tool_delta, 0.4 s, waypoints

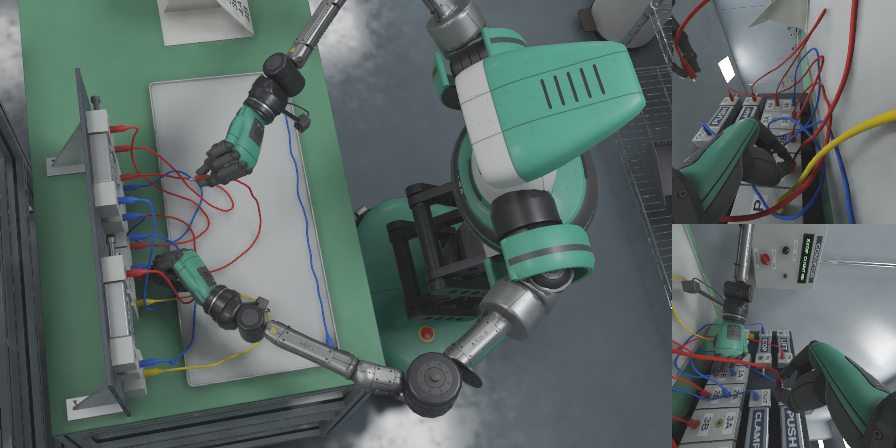R -47 1353 601, -79 50 -35, 18 -36 -92, 0, tips 14 36 124, 16 58 126, 7 44 66, -10 42 59, -21 41 53. L -137 1530 478, -88 48 3, 18 38 -91, 0, tips 14 -41 124, 17 -50 125, 6 -44 67, -10 -41 59, -22 -40 54. Base. Camera 1592, 12 93 36, 99 -13 0

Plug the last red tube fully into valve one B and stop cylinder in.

R507514506500500500499t501507498i501492498m500500500r500500500l500500500 L501501501500500500503t501509501i498489500m500500506r500501504l500500502 B500500500
